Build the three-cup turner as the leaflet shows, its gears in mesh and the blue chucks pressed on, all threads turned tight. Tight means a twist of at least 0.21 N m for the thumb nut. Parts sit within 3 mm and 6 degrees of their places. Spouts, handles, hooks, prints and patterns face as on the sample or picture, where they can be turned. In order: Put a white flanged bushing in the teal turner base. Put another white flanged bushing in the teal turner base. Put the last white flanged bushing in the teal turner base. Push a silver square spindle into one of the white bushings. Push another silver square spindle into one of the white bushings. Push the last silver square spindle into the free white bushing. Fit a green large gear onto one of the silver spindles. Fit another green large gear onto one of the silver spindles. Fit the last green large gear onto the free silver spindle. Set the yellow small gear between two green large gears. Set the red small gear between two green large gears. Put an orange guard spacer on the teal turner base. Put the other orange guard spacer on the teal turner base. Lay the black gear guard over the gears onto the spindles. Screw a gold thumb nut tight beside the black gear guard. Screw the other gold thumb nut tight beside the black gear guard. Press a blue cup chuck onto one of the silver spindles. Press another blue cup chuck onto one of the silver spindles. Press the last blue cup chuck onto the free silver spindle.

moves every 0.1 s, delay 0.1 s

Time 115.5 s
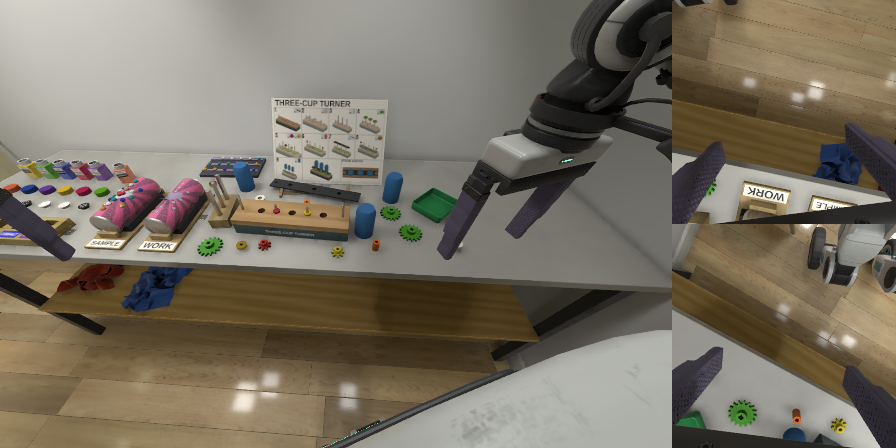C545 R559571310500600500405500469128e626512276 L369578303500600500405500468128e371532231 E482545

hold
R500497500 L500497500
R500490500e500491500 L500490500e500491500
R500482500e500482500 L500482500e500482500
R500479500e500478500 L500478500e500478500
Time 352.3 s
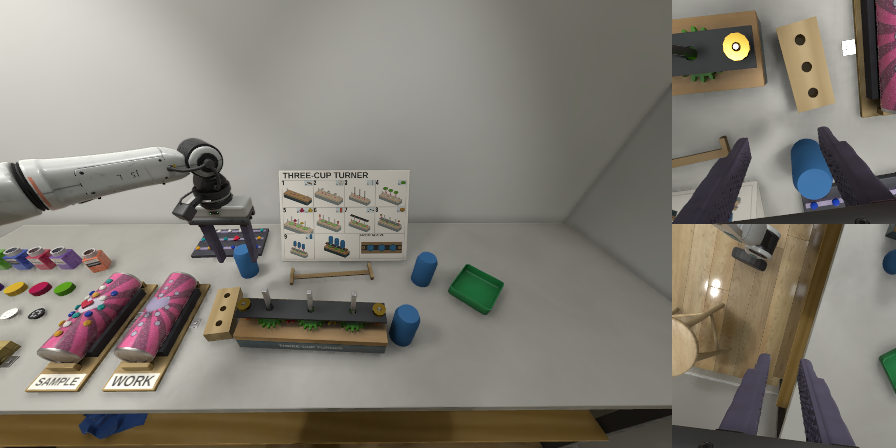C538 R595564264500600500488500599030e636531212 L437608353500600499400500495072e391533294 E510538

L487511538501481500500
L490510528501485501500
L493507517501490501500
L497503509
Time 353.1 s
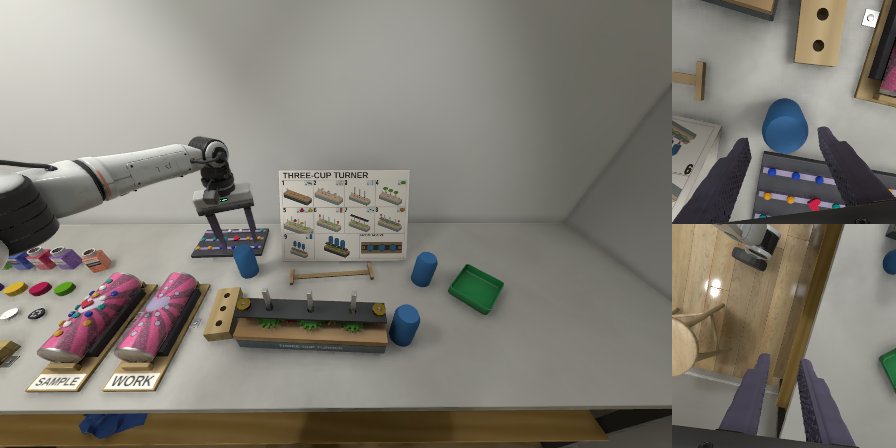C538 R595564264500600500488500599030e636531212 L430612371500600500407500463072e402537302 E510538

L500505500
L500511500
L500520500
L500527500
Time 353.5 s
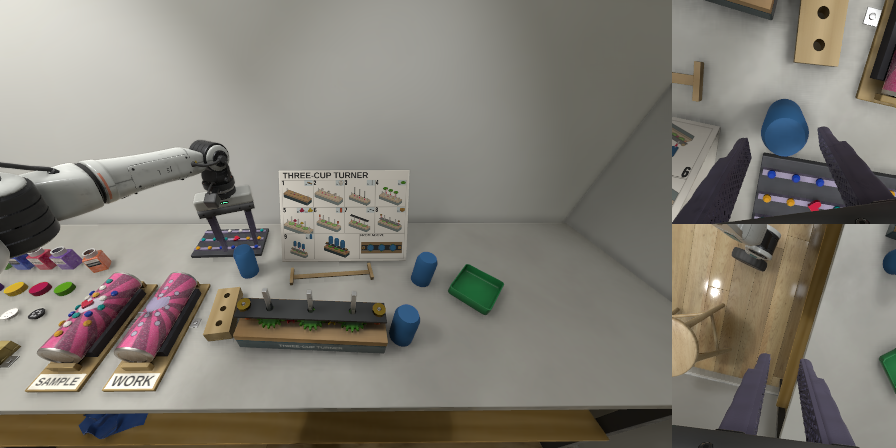C538 R595564264500600500488500599030e636531212 L430615371500600500407500463072e402538302 E510538

L499530500
L499527500
L500519500
L500510500
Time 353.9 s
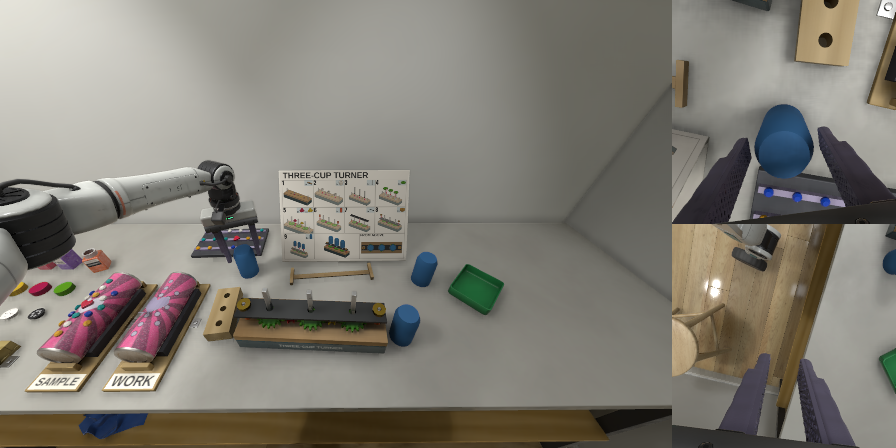C538 R595564264500600500488500599030e636531212 L430627371500600500407500463072e404543302 E510538

L500504500
hold
hold
L500500500500500500460
L500500500500500500460
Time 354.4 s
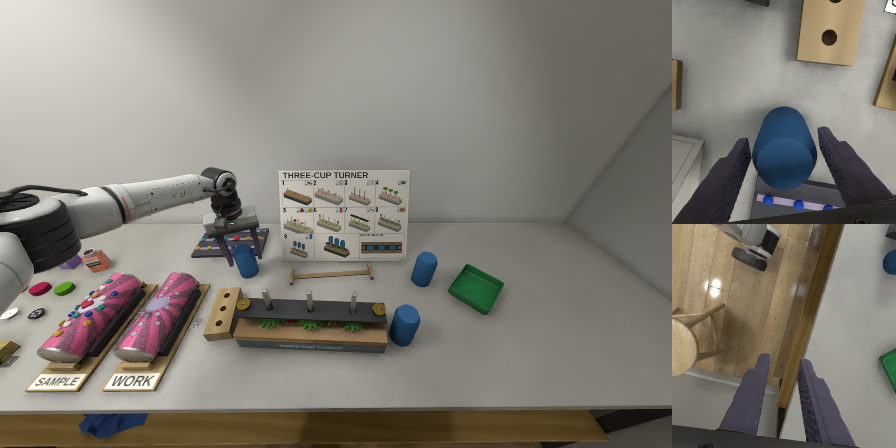C538 R595564264500600500488500599030e636531212 L430630371500600500407500463072e404545302 E510538

L500500500500500500460
L500500500500500500460
L500500500500500500490
L500500500500500500490
L500500500500500500490
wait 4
L502491497
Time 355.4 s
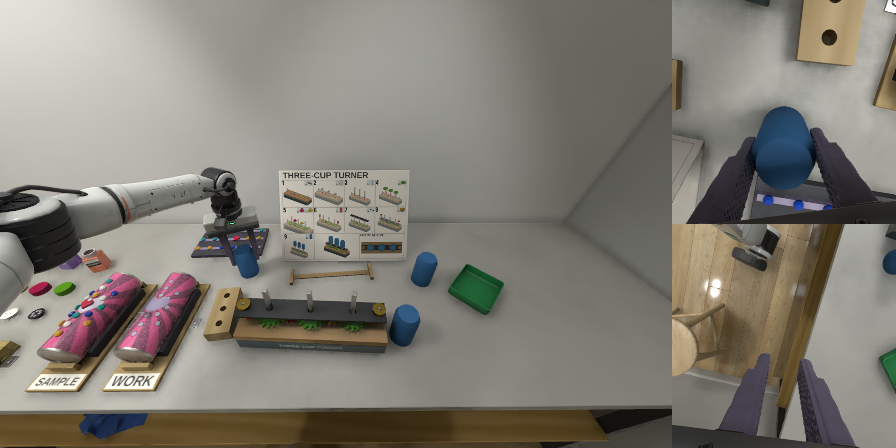C538 R595564264500600500488500599030e636531212 L430630371500600500407500463056e404545302 E510538

L505480492500499500500
L511471483500498500500e485481493
L518467473500498500500
L520466469499498500500
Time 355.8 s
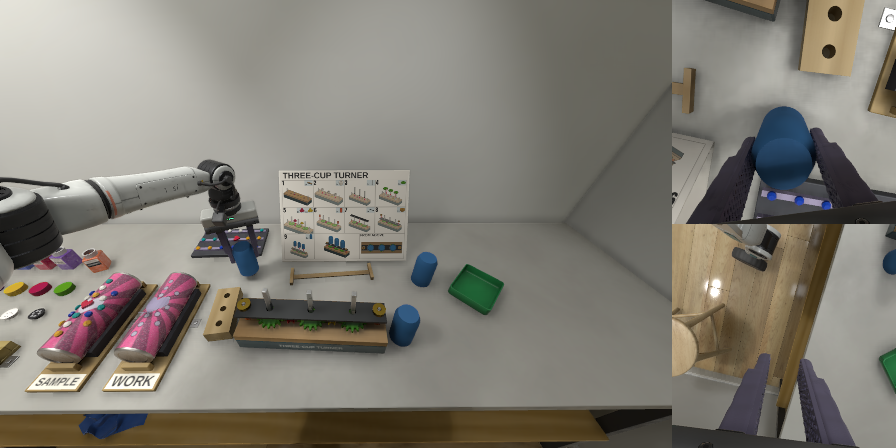C538 R595564264500600500488500599030e636531212 L433622367500600501408500462056e400540300 E510538

L520465469499498499500
L521465470499497499500
L520465469499497500500
L520465469499498500500
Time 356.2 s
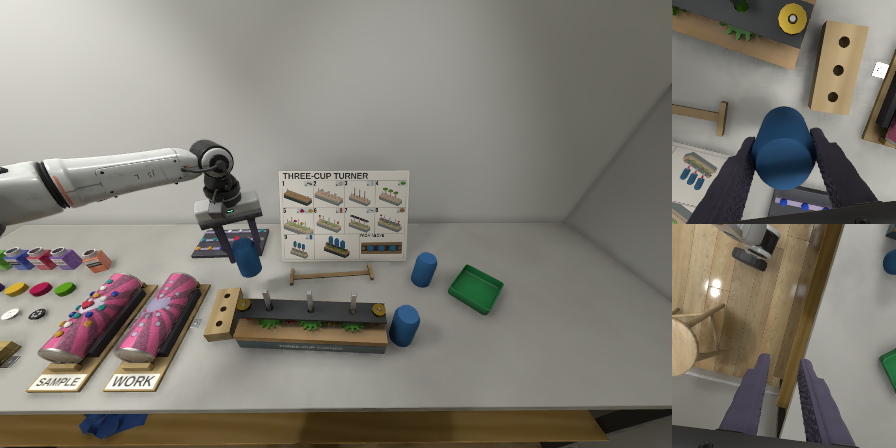C538 R595564264500600500488500599030e636531212 L442607353500600501409501458056e393533295 E510538

L521465469499498500500
L520467471499498500500e499483496
L518469474499498500500
L513477480
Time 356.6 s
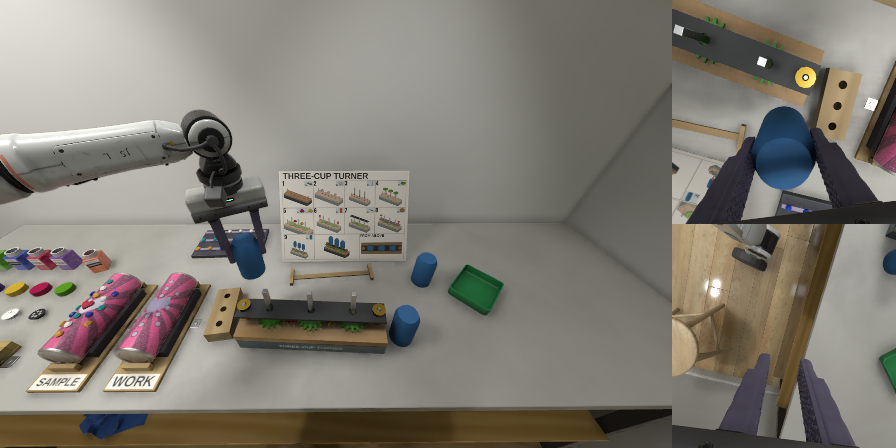C538 R595564264500600500488500599030e636531212 L451592340500600501411500455056e392526293 E510538

L508486488499499500500
L504494495
hold
hold
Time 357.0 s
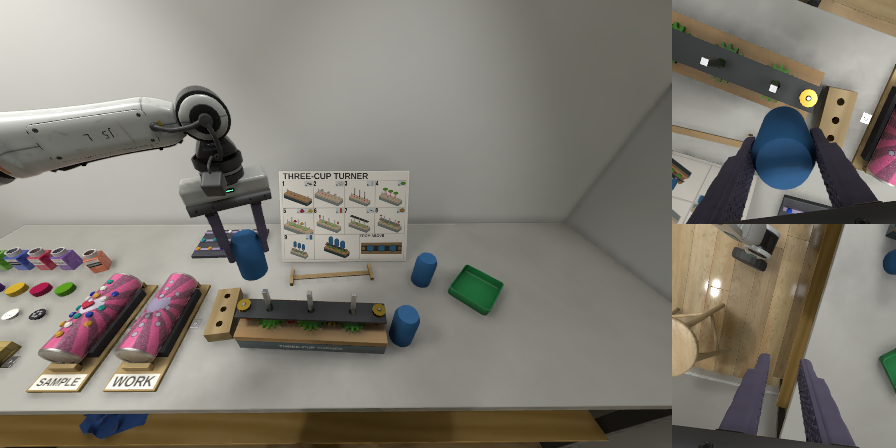C538 R595564264500600500488500599030e636531212 L455585334499600500411500454056e392523293 E510538

L502501497
L505501492
L510502486
L513503482
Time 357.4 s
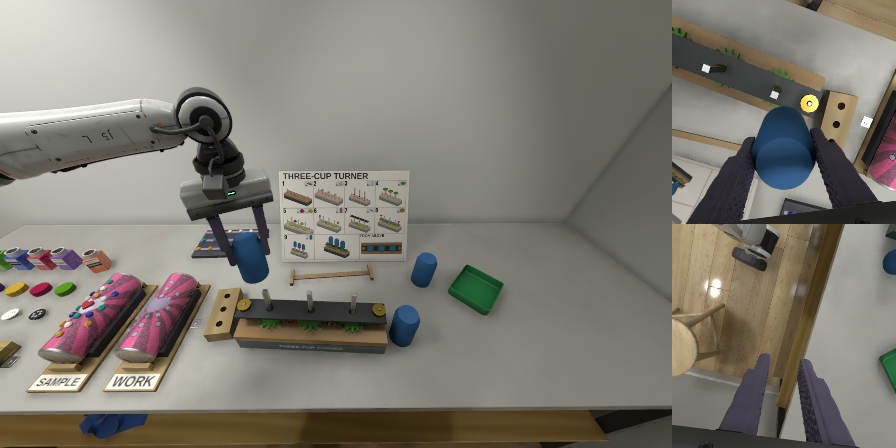C538 R595564264500600500488500599030e636531212 L456585331499600500411500454056e392523293 E510538

L513504482
L511505484499500499500
L507506490
L503506495
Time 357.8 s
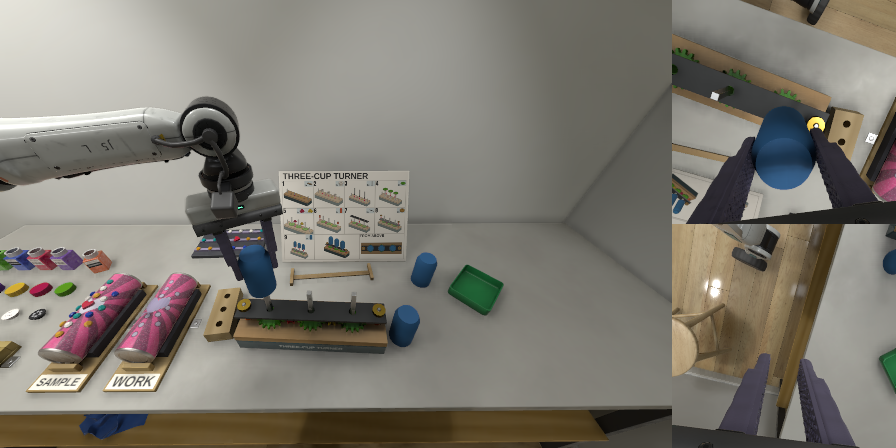C538 R595564264500600500488500599030e636531212 L462587324500600500411500454056e393523293 E510538

L501506499
L500506500
L500504500
L500502500
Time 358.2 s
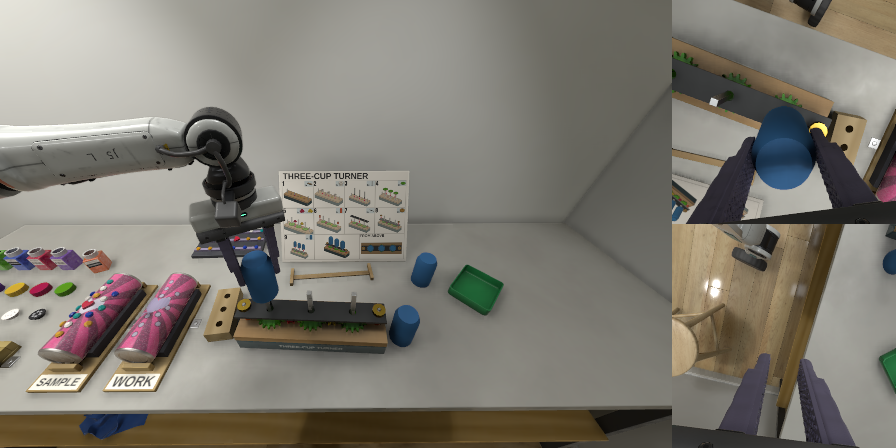C538 R595564264500600500488500599030e636531212 L462590323500600499411500454056e393524294 E510538

hold
hold
hold
L500503500
L500506500
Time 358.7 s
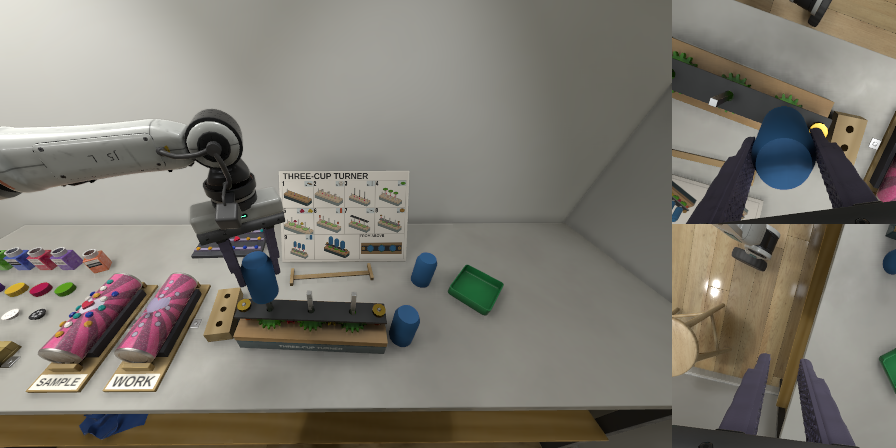C538 R595564264500600500488500599030e636531212 L462590323500600500411500454056e393525294 E510538

L500511500
L500515500
L500516500
L500515500
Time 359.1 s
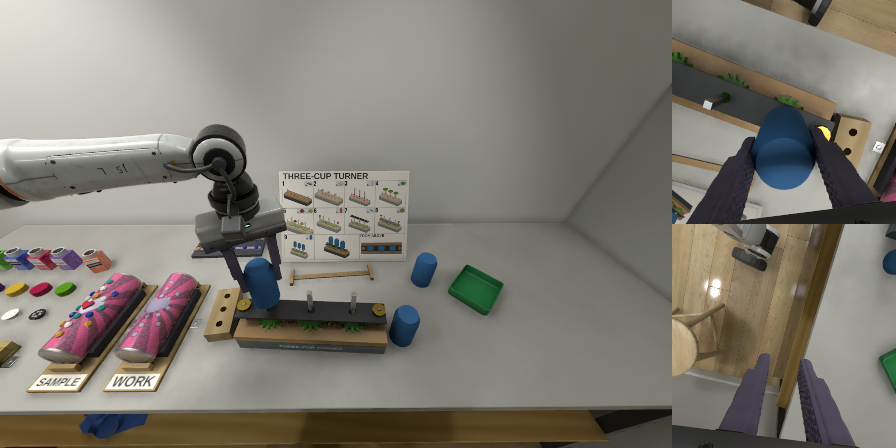C538 R595564264500600500488500599030e636531212 L462596323500600500411500454056e393527294 E510538

L500513500e501503501
L500511500e500500500
L500509500
L500511500
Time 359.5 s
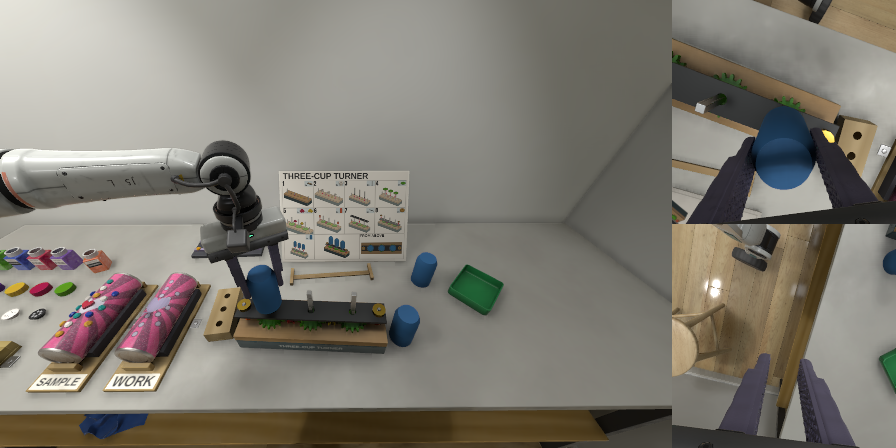C538 R595564264500600500488500599030e636531212 L462600324500600500411500454056e393528295 E510538

L500514500500500500500
L499516500
L499517499
L499518500
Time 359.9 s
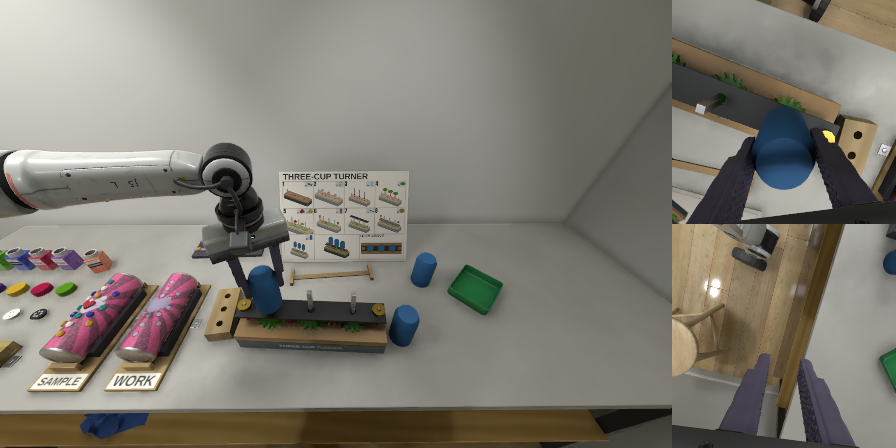C538 R595564264500600500488500599030e636531212 L462601324500600501411500454056e393528296 E510538

hold
hold
L498516500
L498515499
L499511499
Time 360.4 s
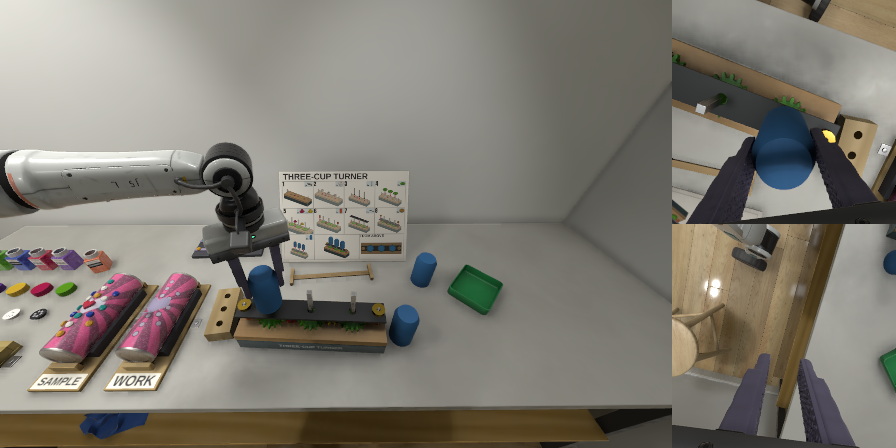C538 R595564264500600500488500599030e636531212 L462601324499600501411500454056e393528296 E510538

L499506500
L499502500
L499498500
L500496500
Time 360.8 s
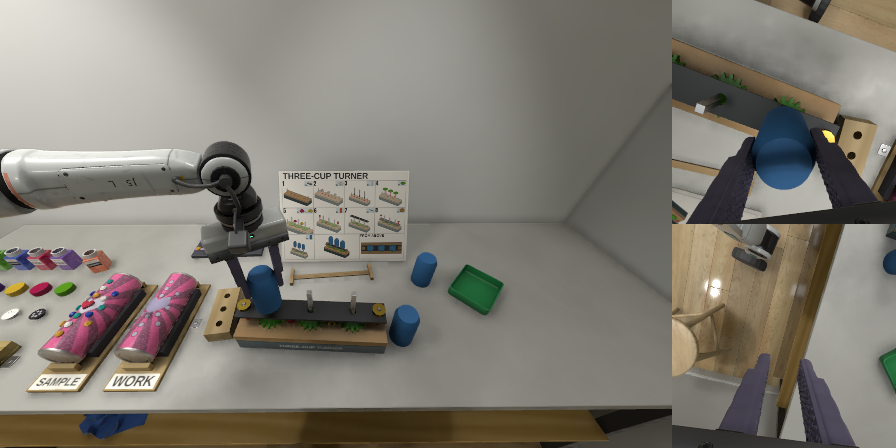C538 R595564264500600500488500599030e636531212 L462600323500600500411500454056e393528295 E510538

L500495500
hold
L500499500
hold
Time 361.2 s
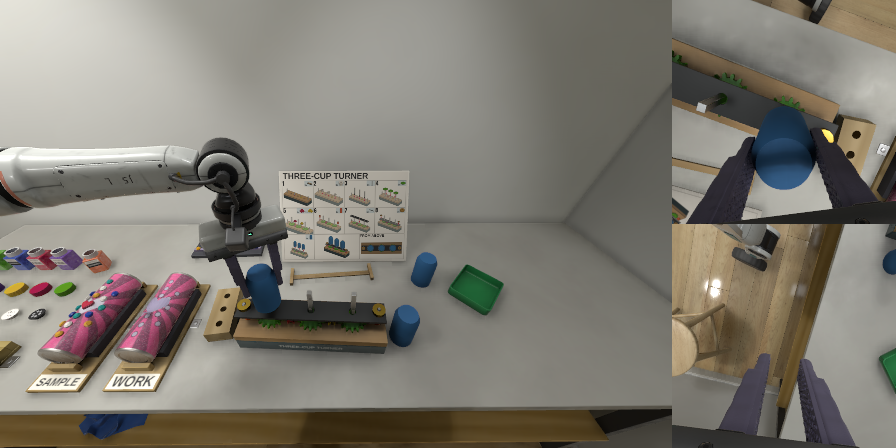C538 R595564264500600500488500599030e636531212 L462599323500600500411500454056e393528294 E510538

hold
L500501500
L500503500
L500504500
L500504500
hold
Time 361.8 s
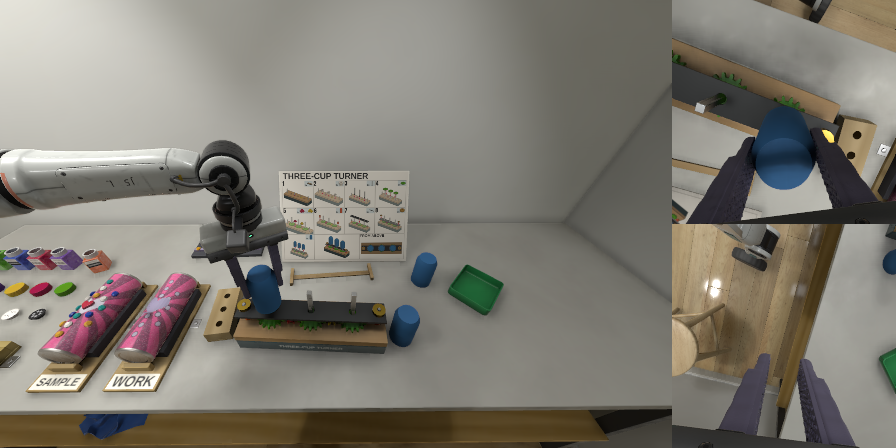C538 R595564264500600500488500599030e636531212 L462600323500600500411500454056e393528294 E510538

hold
L500502499500500500513
hold
hold
